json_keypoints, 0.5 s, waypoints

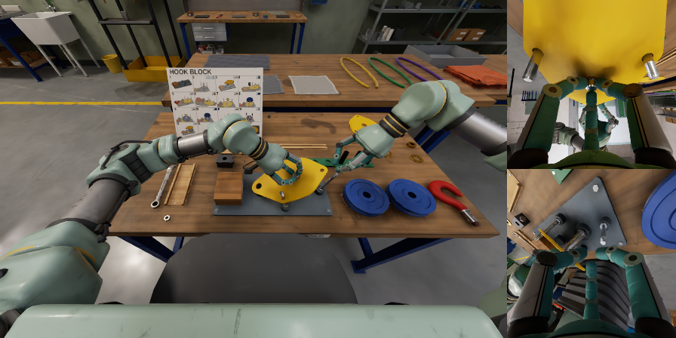R 447 -268 968, -5 48 -87, -87 -44 -20, 16, tips 0 -16 145, 13 8 144, -14 8 144. L 436 -127 942, 2 -72 -70, 88 35 -33, 14, tips 0 15 147, 14 -8 147, -12 -7 146. Base. Head 0 50. Camera 103 -1 1366, 64 0 -77, 0 -100 0
{"right": {"points": [452.0, -325.5, 1073.4, 462.2, -259.8, 971.9, 430.9, -275.6, 964.8], "thumb": [0.0, -16.0, 144.5], "index": [13.4, 7.7, 144.4], "middle": [-13.9, 8.1, 144.0]}, "left": {"points": [433.0, -41.3, 1025.9, 451.0, -121.5, 936.8, 421.0, -133.4, 948.1], "thumb": [0.0, 15.4, 146.9], "index": [13.5, -7.6, 146.9], "middle": [-12.4, -7.2, 146.4]}, "base": [0.0, 0.0, 0.000], "head": [0.002, 0.871]}

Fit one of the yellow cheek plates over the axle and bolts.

{"right": {"points": [457.3, -342.9, 1039.2, 466.7, -269.8, 942.0, 428.0, -288.9, 933.8], "thumb": [0.0, -20.0, 146.9], "index": [17.8, 9.8, 146.9], "middle": [-17.3, 9.7, 147.0]}, "left": {"points": [433.1, -42.6, 1025.7, 449.4, -123.6, 937.4, 422.6, -134.2, 947.4], "thumb": [0.0, 13.4, 146.9], "index": [9.6, -6.8, 145.0], "middle": [-12.4, -7.1, 147.0]}, "base": [0.0, -0.1, 0.000]}
